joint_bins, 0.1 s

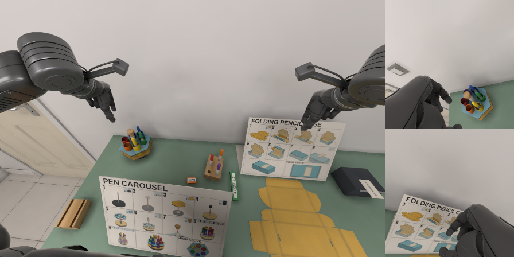R joints 99 68 -75 128 70 -102 79, 399 -300 402, 0 0 -100, 91 -42 0, 11, tips 15 28 124, 15 66 125, 6 43 74, -10 40 66, -21 39 60. L joints 104 68 -80 128 71 -100 80, 397 297 399, 0 0 -100, -91 -41 0, 25, tips 15 -19 124, 15 -75 126, 7 -43 74, -10 -40 66, -22 -39 59. Torso joints 397. Base. Head 5 46. Camera 70 7 690, 69 6 -72, 9 -100 0

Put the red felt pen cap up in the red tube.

128 128 128 128 128 128 128 29 128 128 128 128 128 128 128 128 128 128 128 128 128 128 128 122 121 126 131 123 134 129 47 127 127 127 128 128 128 128 128 128 128 128 128 128 128 128 128 128 128 128 128 128
